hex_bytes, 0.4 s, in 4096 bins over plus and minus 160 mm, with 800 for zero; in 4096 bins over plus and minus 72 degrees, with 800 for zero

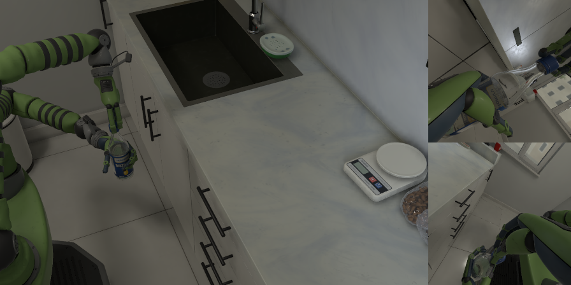R -320 1051 1214, 0 100 -1, 21 0 -98, 20, tips 17 26 147, 23 57 142, 5 65 144. L -331 1193 1162, 16 0 -99, -99 1 -16, 50, tips 14 -5 149, 23 -78 143, 6 -62 144. Camera 1945, -1 68 73, 100 2 0

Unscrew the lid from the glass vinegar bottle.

7E97FE80280280969AE748007F78027FB7F48097FF7F5803800800800800800800B31800800800800800800800800800
